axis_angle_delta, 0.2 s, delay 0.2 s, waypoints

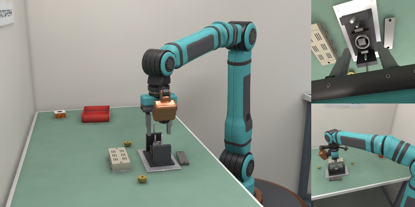R 484 401 962, 0 0 -100, -100 -8 0, 55. Camera 650 1530 1359, -13 -96 -26, -99 14 0

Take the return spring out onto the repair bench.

position: 0.3 -0.1 -0.8; rotation: 0.55 -0.61 0.57 0.6
